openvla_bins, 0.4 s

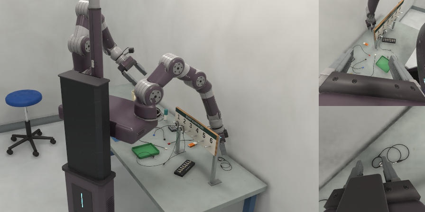R 352 243 1848, 29 88 38, -2 40 -92, 52. L -105 -154 1807, 71 70 9, -47 56 -68, 94. Base. Camera 1024, 3 -91 -41

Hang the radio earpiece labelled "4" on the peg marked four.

125 141 127 129 136 133 142 128 128 128 128 128 128 255 128 128 128
